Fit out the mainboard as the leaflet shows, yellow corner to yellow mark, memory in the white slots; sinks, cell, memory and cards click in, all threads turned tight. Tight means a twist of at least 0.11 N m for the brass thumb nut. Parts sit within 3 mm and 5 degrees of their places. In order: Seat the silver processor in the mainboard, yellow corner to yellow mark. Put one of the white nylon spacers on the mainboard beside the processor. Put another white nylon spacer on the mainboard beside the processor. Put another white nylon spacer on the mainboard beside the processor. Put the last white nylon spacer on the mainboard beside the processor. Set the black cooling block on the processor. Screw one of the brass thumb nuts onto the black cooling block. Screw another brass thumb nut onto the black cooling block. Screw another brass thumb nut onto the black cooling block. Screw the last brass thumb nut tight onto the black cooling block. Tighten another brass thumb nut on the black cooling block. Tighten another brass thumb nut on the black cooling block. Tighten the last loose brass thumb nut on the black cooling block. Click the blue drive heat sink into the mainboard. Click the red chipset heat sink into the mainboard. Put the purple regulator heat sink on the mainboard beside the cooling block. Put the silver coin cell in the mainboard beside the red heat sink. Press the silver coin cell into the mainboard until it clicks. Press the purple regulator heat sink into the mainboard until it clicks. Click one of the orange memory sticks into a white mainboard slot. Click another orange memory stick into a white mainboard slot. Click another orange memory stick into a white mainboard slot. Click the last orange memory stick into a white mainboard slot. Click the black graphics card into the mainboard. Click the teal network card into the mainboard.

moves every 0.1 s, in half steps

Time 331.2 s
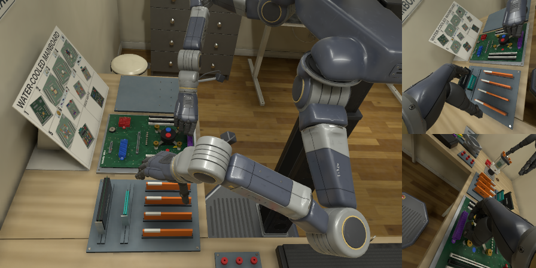C546 R509693435500600500504500400000t517537607i518558608m506543574r490540566l479539560e508615535 L496659357500600500576500435096t515512623i521394624m504394625r487393622l472396602e583638322

R504532502
R502524500
R500512500
hold
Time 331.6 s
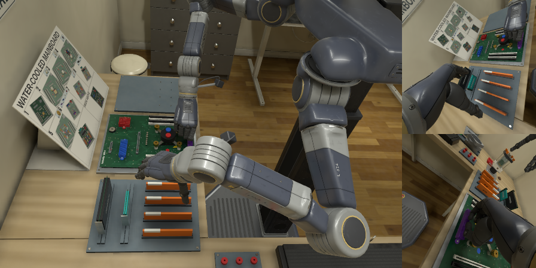C546 R508697435500600500504500400000t517537607i518558608m506543574r490540566l479539560e509619534 L496659357500600500576500435096t515512623i521394624m504394625r487393622l472396602e582638322

R502500502
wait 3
R502502502
R502506502
R502508502
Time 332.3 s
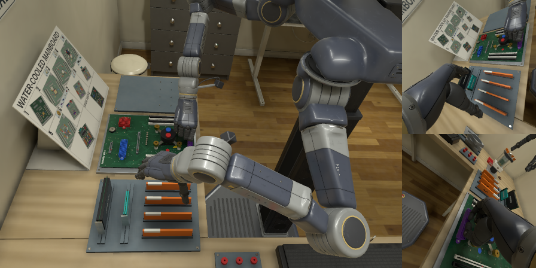C546 R509698435500600500504500400000t517537607i518558608m506543574r490540566l479539560e509619534 L496659357500600500576500435096t515512623i521394624m504394625r487393622l472396602e582638322

R502508500
R502510500
R502514502
R502518504t501499500
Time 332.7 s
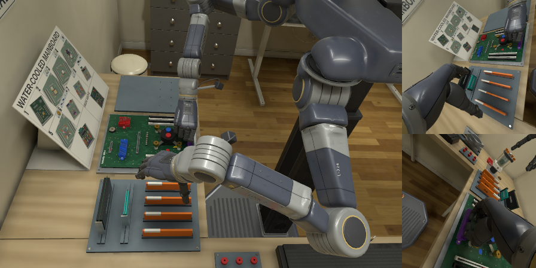C546 R508699435500600499504499400000t517536606i519557606m506543574r490540566l479539560e509620534 L496659357500600500576500435096t515512623i521394624m504394625r487393622l472396602e582638322

R502524504t501502499i501497500m500500499r500500499l500500499
R502528504t501506497i501494498m500500497r500500497l500500497
R502530506t501510496i501491497
R504532508i501493498m500500497r500500497l501500497
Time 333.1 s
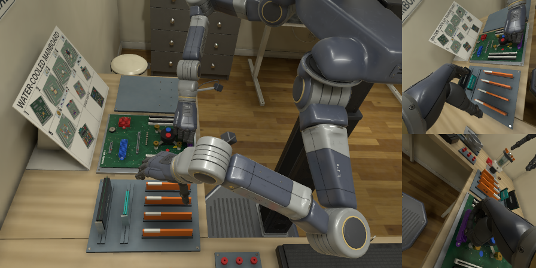C546 R508700434500600498504498400000t518541602i520553603m506543571r490540563l479539557e509621533 L496659357500600500576500435096t515512623i521394624m504394625r487393622l472396602e582638322

R504532512t501504500i501496501m500500497r500500497
Rm500500497r500500497l501501498
Rt500503500i500497501m500500497r500500497l500500498
Rm500500497r500500497l500500498
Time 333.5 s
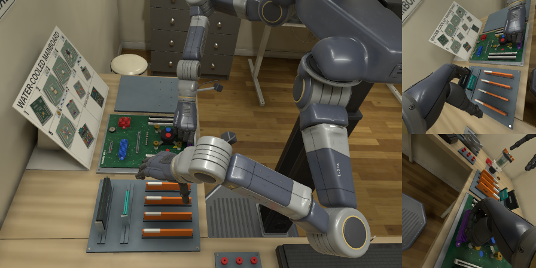C546 R508700434500600497503497400000t518541602i520553602m506543567r490540560l479539554e509622533 L496659357500600500576500435096t515512623i521394624m504394625r487393622l472396602e582638322

Rt500502501i500497502m500500497l500500498
Ri500498502m500500497r500501498l500501498
Rm500501498
R504530514m500501498l500501499
R504520514m500501499r499501499l500501499
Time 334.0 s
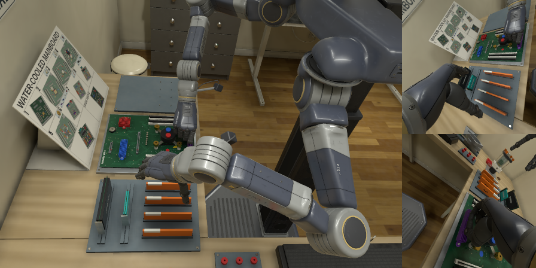C546 R508700434500600497504497400000t518541602i520553602m506544563r490541557l479541552e509622533 L496659357500600500576500435096t515512623i521394624m504394625r487393622l472396602e582638322

R504510514
R504498512r500501499l500501499
R504484510t500500501i500498502r500502499
R502468506t500495503i499505504m500499511r500499509l501498509e494474502
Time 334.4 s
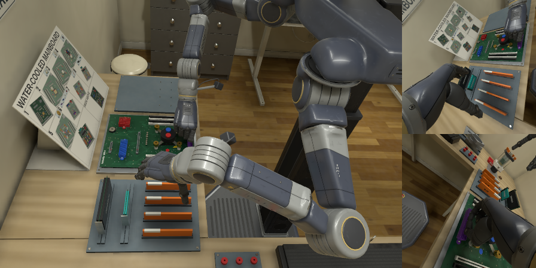C546 R508699435500600500504500400000t518541604i520553605m506545563r490542556l478542551e509620534 L496659357500600500576500435096t515512623i521394624m504394625r487393622l472396602e582638322

R502456502i499505503r500498510
R502454500
R502460500r500500502
R502476502
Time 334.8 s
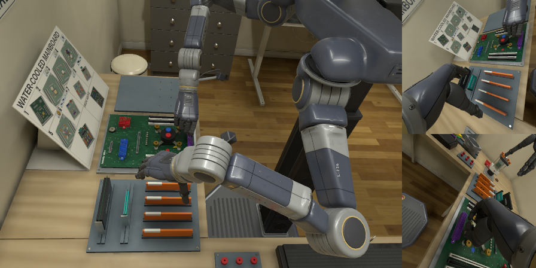C546 R508689435500600500504500400000t518537606i519558608m506544574r490540566l479539560e508614535 L496659357500600500576500435096t515512623i521394624m504394625r487393622l472396602e582638322

hold
hold
hold
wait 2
R502502500
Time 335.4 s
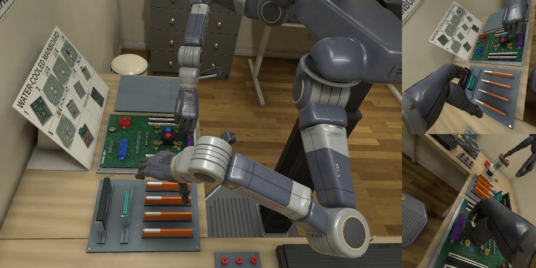C546 R508689435500600500504500400000t518536606i519558608m506544574r490540566l479539560e509614535 L496659357500600500576500435096t515512623i521394624m504394625r487393622l472396602e582638322

hold
R502500500
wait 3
Lr500502500
Li501500500m501500500r500520501l501508504
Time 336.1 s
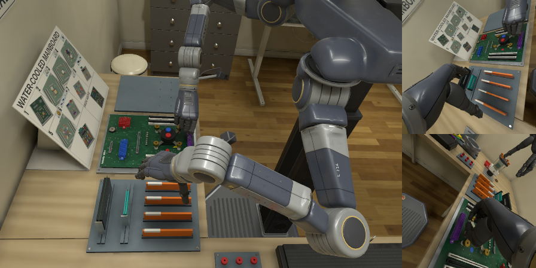C546 R508689435500600500504500400000t518536606i519558608m506544574r490540566l479539560e508614535 L496659357500600500576500435096t515512623i521394624m504394625r487400622l472398603e582638322

Li502500500r501551487l503537506
Li502500500m502500500r502561457l507561486
Lr502540448l506552460
Lr502513464l504525456
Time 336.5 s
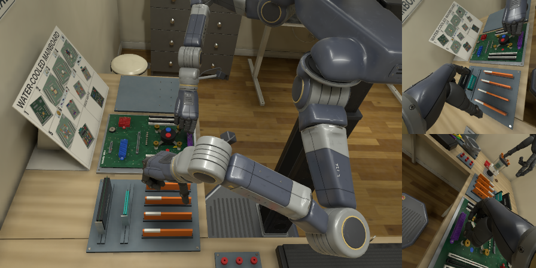C546 R508689435500600500504500400000t518536606i519558608m506544574r490540566l479539560e508614535 L496659357500600500576500435096t515512623i523394624m506394625r490460575l479462578e582638322

Lr501501488l500503472
Lr500500498l500500492
R502498502t499496500i499504500 L502502500500502500500t500496501i500507501m500504500r500500496l500499496
R500490510500502500500t499488501i498512499 L502512496500510500500t500488501i500515501m500512500
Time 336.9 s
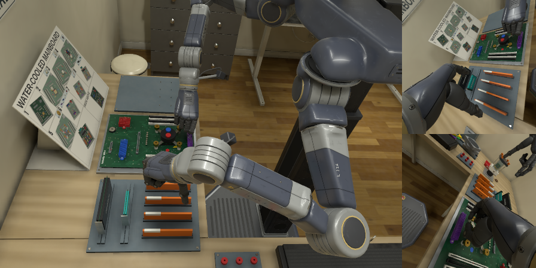C546 R508688435500600500504500400003t517534606i518560608m506544574r490540566l479539560e508614535 L496659356500600500575500434096t515510624i523400625m506397625r490460567l478461561e582638322

R497480526500504500500t498481502i497520499 L504526492500522500500i501514500m500512500
R490474558500510500500t498483502i498517501e538474551 L506544488500536500500t500487500i501511500m500512500
R483472589500516500500e562464574 L508556484498544500500t500488500i500512500m500512500
R479472603500520500500e580464582 L507560482498548500500t500487500i500513500m500512500
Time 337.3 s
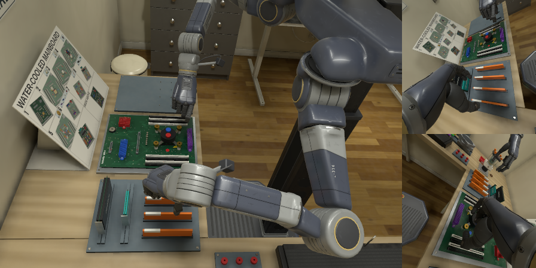C546 R505683450500600500494500400031t515515609i516579609m506544574r490540566l479539560e517608546 L497670353500600499554499416062t515493624i524418625m506414625r490460566l478461560e581640324

R479472603500520500500e588472573 L505560480498550500500t500487500i500512500m500512500
R479472601500518500500e594476565 L505562478498550500500t500489500i500512500m500512500
R479472601502518500500 L505560478500548500500t500490500i500512500m500512500
R479472601502518500500 L505558482500542500500t500491500i500505500m500512500
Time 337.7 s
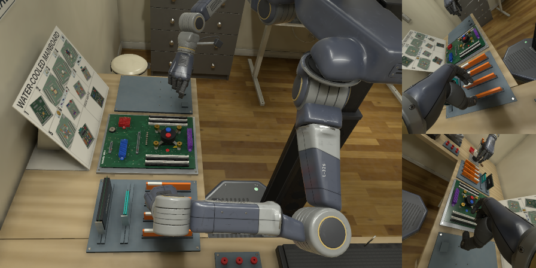C546 R500676472499600500480500402032t515515609i516580609m506544574r490540566l479539560e538603561 L497684348500600499520499402033t515479624i524433625m506429625r490460566l478461560e575641324

R479472603500518500500e593490533 L504552486498534500500t500491500i500504500m500505500
R479472603500520500500 L504536492498520500500t500497500m500505500
R479472601500520500500 L502522498t500496500
R479472601502518498500e564496510 L502510500t500497499i500503499m500503499
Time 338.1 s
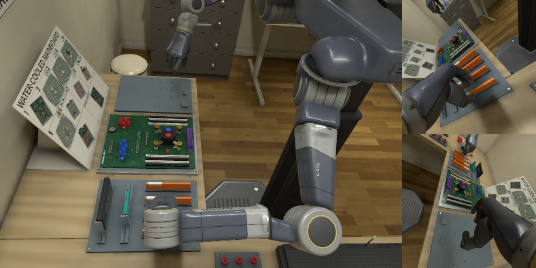C546 R495670495499600499466499406032t515515609i516580609m506544574r490540566l479539560e559602567 L498691347500600499507499400022t515473624i524435625m506435625r490460566l478461560e571642325

R481474597502518498500e552490504 Lt501488497i499507498m500506498r500499498l501500498e500498500
R484478578500514500500e538490501 Lt500497499i500502499m500502499r500499500l501500500
R488484556500510500500 Lt500492498i499503499m500504499r500500498l500500499
R495492530 Lt499505502i500496501m500497501r500500501l500500501
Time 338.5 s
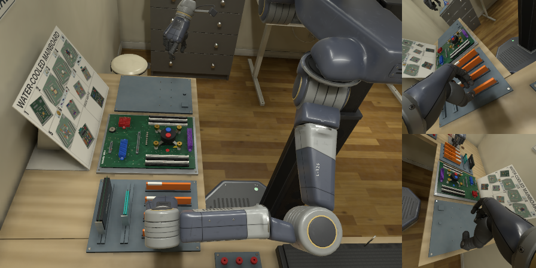C546 R492666510500600500457500410032t515515609i516580609m506544574r490540566l479539560e568600568 L498691347500600499507498400010t515464622i523440624m506440624r490460565l479461559e571642324

hold
hold
hold
hold
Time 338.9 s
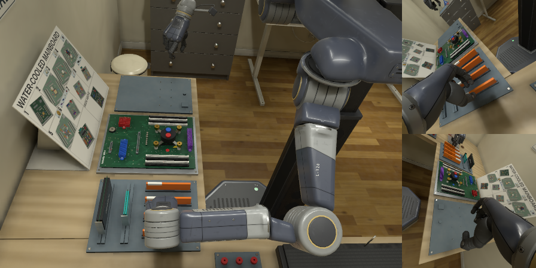C546 R492666510500600500457500410032t515515609i516580609m506544574r490540566l479539560e569600568 L498691347500600498508498400019t515470625i523436625m506436625r490460566l479461560e571642324

L502512500
R500498500 L500526500
L500528500
L502522500
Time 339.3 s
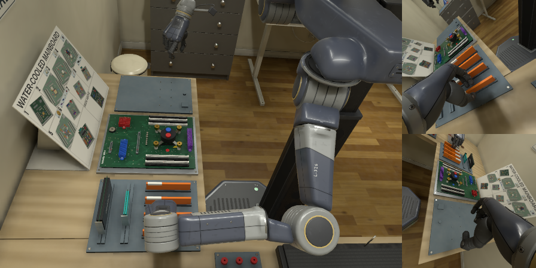C546 R491666510500600500457500410032t515515609i516580609m506544574r490540566l479539560e568600568 L497696347500600499508499400019t515470625i523436625m506436625r490460566l479461560e571644326

L504512500
hold
hold
hold
Lt500494500i500503500m500504500
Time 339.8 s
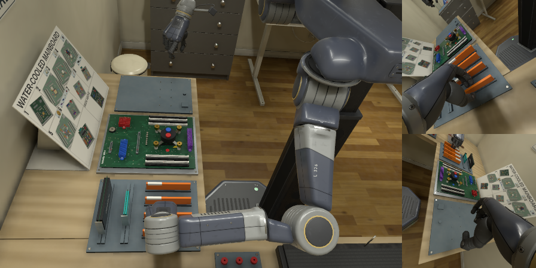C546 R492666510500600500457500410032t515515609i516580609m506544574r490540566l479539560e568600568 L498697347500600498508498400019t515470625i523436625m506436625r490460566l479461560e571644326

hold
Lt500494500i500504500m500505500
Lt500495500i500504500m500505500
Lt500495500i500504500m500505500
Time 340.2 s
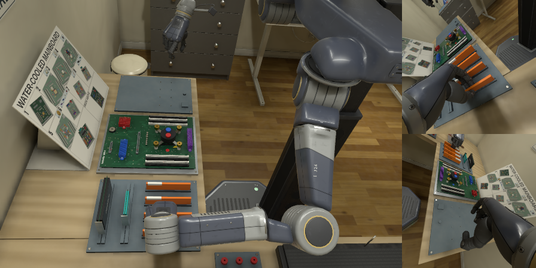C546 R492666510500600500457500410032t515515609i516580609m506544574r490540566l479539560e568600568 L498697347500600498508498400005t515462625i523442625m506443625r490460566l479461560e571644326

Lt500495500i500504500m500505500
Lt500500499i500504501m501500500
Lt500500499i500504500m500499499
Lt501492498i500501499m500504499
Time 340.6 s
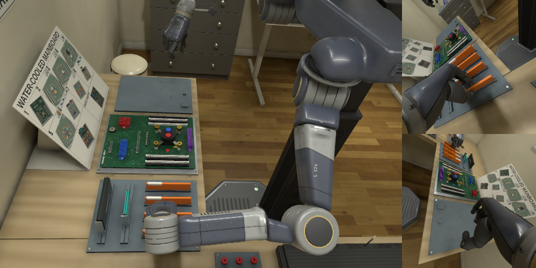C546 R492666510500600500457500410032t515515609i516580609m506544574r490540566l479539560e568600568 L498697347500600499507498400005t515463625i524444626m506443625r490460566l479461560e571644326

Lt502483495i499504497m499508497r500500498l500500498
Lt502476491i498508496m499511495r500500497
Lt502477491i498510496m499512494l501500497
Lr500500497
Lr500500497l501499498
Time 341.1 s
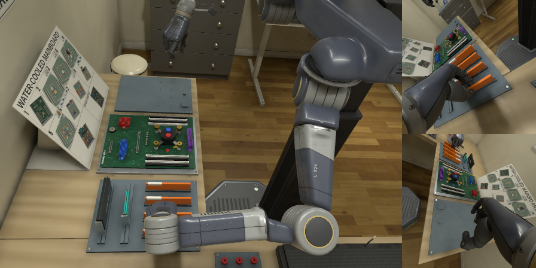C546 R492666510500600500457500410032t515515609i516580609m506544574r490540566l479539560e568600568 L498697346500600498507498400001t515460624i524444625m507444626r490460563l479461557e571644326

Li498510496r500500497l500500498
hold
Lr500500497l500500498
L500496500t505465481i496517492m498519489l500499498
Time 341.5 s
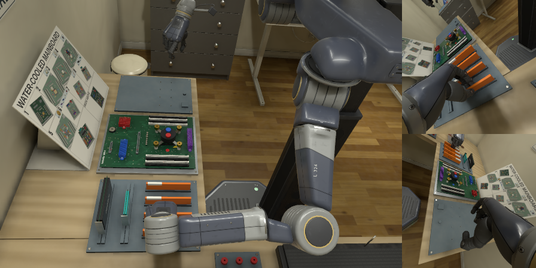C546 R492666510500600500457500410032t515515609i516580609m506544574r490540566l479539560e568600568 L498697347500600499507498400001t515460624i524444625m507444626r491460559l479460554e571644326

L500488500t509451465i495526486m497527482r499499498
L502474500t510448460i495528484m497529480l500499499e502486492
L502460500t510449461r500499499l500499499e502480488
L502450502r500499499l500499499e502480488
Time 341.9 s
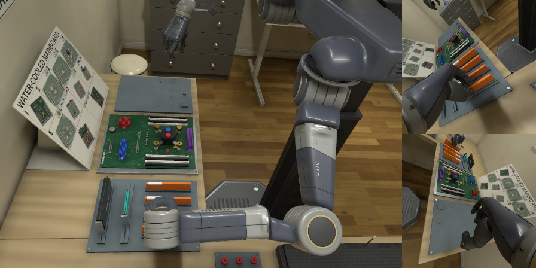C546 R492666510500600500457500410032t515515609i516580609m506544574r490540566l479539560e568600568 L498691347500600498507498400000t515458624i523444625m506444625r490459557l478459552e571642324

L502448506r500499499l500499499
L499456526
L496476560
L493490586502500500500r500499499e486514510
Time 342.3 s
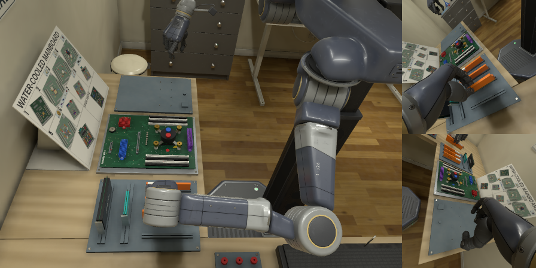C546 R492666510500600500457500410032t515515609i516580609m506544574r490540566l479539560e568600568 L497683356500600499507499400000t515458624i523444625m506444625r490458557l478458551e570640324

L493496598504500502500e482516513
L493498602e476518515
L493500604504500500500e470518517
L493500604e465516519
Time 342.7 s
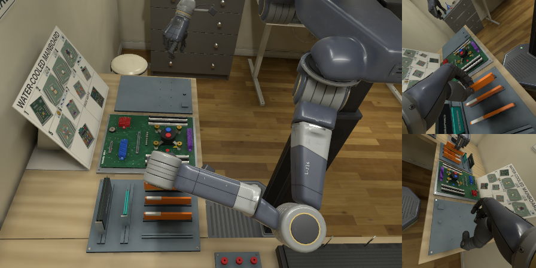C546 R492666510500600500457500410032t515515609i516580609m506544574r490540566l479539560e568600568 L495683378500600501507501400000t515458624i523444625m506444625r490457556l478458551e565644327

L491498602504500500500e461516521
L491498602e457514521
L493500602504500502500e453510523
L495504590
